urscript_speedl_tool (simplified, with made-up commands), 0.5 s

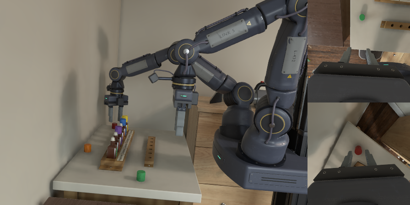R -164 335 1359, 0 100 0, 78 0 62, 40. L 91 210 796, 0 100 0, 3 0 100, 46. Base. Camera 383, 1 17 99, 100 -8 0

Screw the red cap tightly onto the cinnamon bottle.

right: speedl(in_tool([-0.001, -0.003, 0.019, 0.00, 0.00, 0.00]), a=5)
right: rq_move(162)
left: speedl(in_tool([0.000, -0.001, 0.000, 0.00, 0.00, 0.00]), a=5)
left: rq_move(148)
set_base([0.000, 0.000, 0.000])
